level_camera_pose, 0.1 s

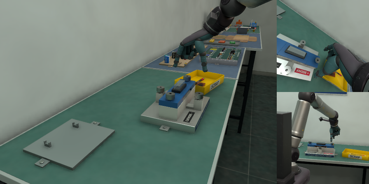R 182 208 787, 0 100 0, -83 0 56, 66, tips 15 -8 124, 15 102 125, 6 44 74, -10 41 65, -22 39 59. Camera 346, 0 36 93, 100 0 0
R545552447500600500417500556066t500500500i500500500m500500500r500500500l500500500

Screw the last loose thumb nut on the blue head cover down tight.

R555541447500600500415500552072t500496499i500503499r500500501
